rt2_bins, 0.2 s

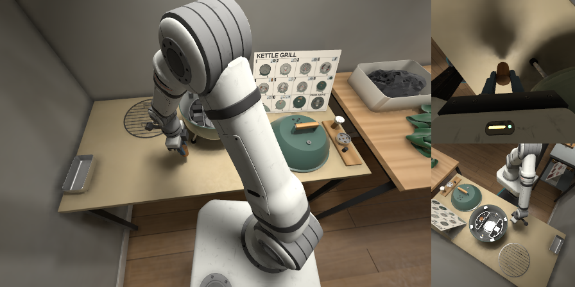R 383 315 839, 1 -14 -99, 100 0 1, 29. Camera -6 155 1490, 54 3 -84, 6 -100 0

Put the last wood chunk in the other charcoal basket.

0 128 128 164 128 128 128 210
